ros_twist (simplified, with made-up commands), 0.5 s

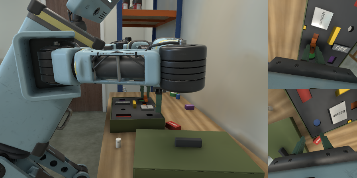R 421 -166 100, 0 0 -100, 41 91 0, 51. L 438 33 94, 1 1 -100, -98 17 0, 17. Base. Camera 119 -815 341, 29 93 -23, 96 -29 1

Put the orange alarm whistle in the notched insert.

right_twist: {linear: {x: 0.000, y: 0.000, z: 0.000}, angular: {x: 0.00, y: 0.00, z: 0.00}}
right_gripper: {position: 0.051}
left_twist: {linear: {x: -0.010, y: -0.017, z: -0.019}, angular: {x: 0.00, y: 0.01, z: -0.07}}
left_gripper: {position: 0.015}
cmd_vel: {linear: {x: 0.000, y: 0.000}, angular: {z: 0.000}}
